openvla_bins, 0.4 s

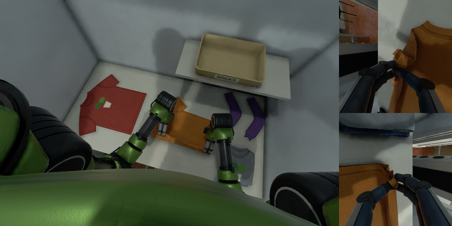R 199 199 807, -17 86 47, -20 44 -88, 0, tips 0 -7 145, 12 5 147, -12 5 146. L -38 111 830, -17 86 47, 20 -44 88, 0, tips 0 7 145, 12 -6 146, -12 -6 147. Base. Camera 891, 0 -40 -92

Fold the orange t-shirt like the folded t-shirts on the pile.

130 124 138 111 126 131 0 128 128 128 128 128 128 128 128 128 131 120 142 111 123 130 0 128 128 128 128 128 128 128 128 128 128 128 128
